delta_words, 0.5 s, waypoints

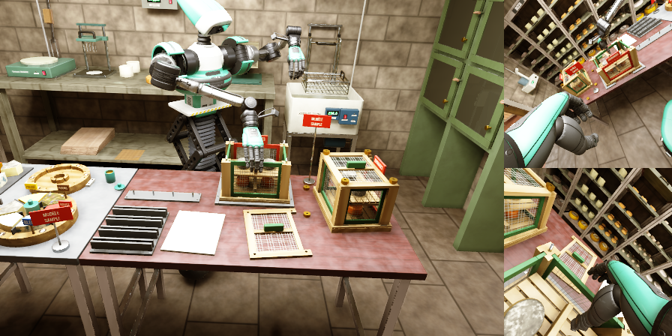R 37 594 1157, 0 100 -3, 20 -3 -98, 89, tips 15 -5 125, 21 100 126, 4 97 126, -13 98 122, -28 97 106. L 210 382 1714, 0 100 0, -11 0 99, 32, tips 15 -24 124, 21 -70 125, 4 -70 125, -13 -71 122, -28 -73 109. Base. Camera 766, 2 47 88, 100 -3 0

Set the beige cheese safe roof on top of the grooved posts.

R left 3 up 7 near 1 ccw 1 close 1t500500500i500498500m500501500r500501500l500501500 L right 0t500500500i500499500m500500500r500500500l500501500
